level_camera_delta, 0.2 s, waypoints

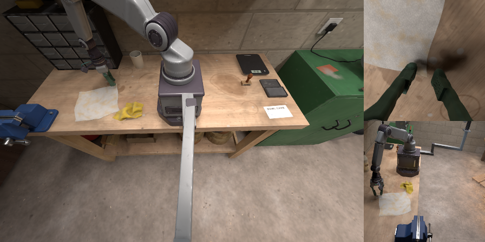R -414 500 567, 0 100 0, -33 1 94, 26. Camera 1410, 0 86 51, 100 0 0

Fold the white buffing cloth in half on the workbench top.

R501506501
